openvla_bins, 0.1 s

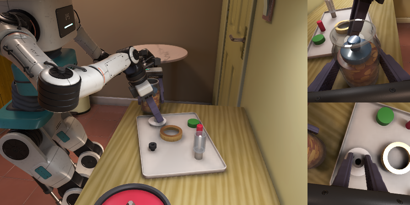R 16 53 919, 40 77 50, 27 42 -87, 27. L -12 -9 1008, 10 81 -58, -99 6 -10, 83. Camera 481, -1 -90 -44

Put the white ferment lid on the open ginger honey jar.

128 119 124 128 127 127 34 128 128 128 128 128 128 163
